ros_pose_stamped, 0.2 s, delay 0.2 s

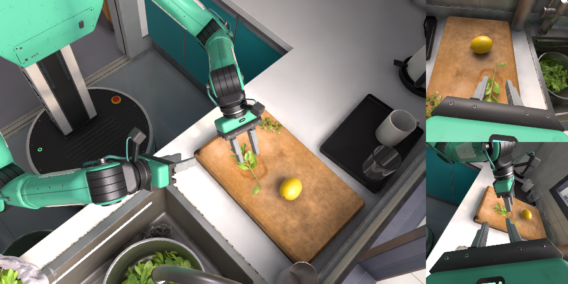R 633 20 166, 13 86 -49, 82 19 54, 40. L 709 180 100, 65 -14 -75, -21 -98 0, 40. Camera 907 -222 935, -30 38 -88, 69 72 7
right_pose: {position: {x: 0.6327, y: 0.0197, z: 0.1660}, orientation: {x: -0.433, y: -0.748, z: -0.468, w: 0.185}}
right_gripper: {position: 0.0401}
left_pose: {position: {x: 0.7087, y: 0.1802, z: 0.1003}, orientation: {x: 0.930, y: -0.101, z: 0.351, w: 0.038}}
left_gripper: {position: 0.0404}

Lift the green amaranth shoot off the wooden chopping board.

right_pose: {position: {x: 0.6341, y: 0.0253, z: 0.1646}, orientation: {x: -0.426, y: -0.752, z: -0.469, w: 0.180}}
left_pose: {position: {x: 0.7200, y: 0.1709, z: 0.0925}, orientation: {x: 0.933, y: -0.098, z: 0.344, w: 0.035}}
